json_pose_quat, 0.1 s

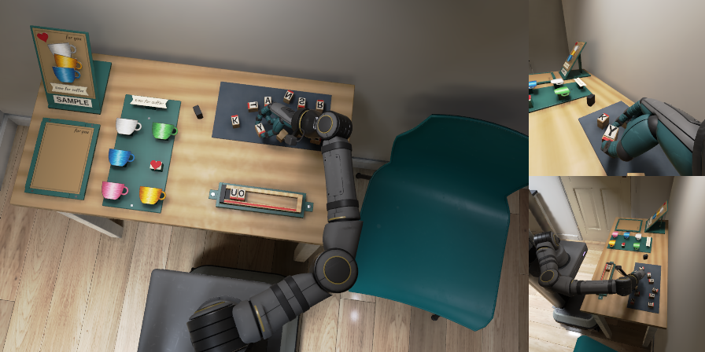R 548 -23 872, -32 54 -78, 86 51 0, 11, tips 13 22 104, 14 55 105, 5 36 56. Base. Camera 122 -77 2068, 25 2 -97, 13 -99 1
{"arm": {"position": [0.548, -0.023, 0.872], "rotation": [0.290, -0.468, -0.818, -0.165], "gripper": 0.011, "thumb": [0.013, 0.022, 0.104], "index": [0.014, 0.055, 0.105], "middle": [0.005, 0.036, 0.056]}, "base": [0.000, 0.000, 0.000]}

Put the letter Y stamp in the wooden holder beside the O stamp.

{"arm": {"position": [0.496, -0.023, 0.878], "rotation": [0.275, -0.535, -0.777, -0.189], "gripper": 0.000, "thumb": [0.014, 0.034, 0.101], "index": [0.015, 0.044, 0.102], "middle": [0.005, 0.037, 0.054]}}
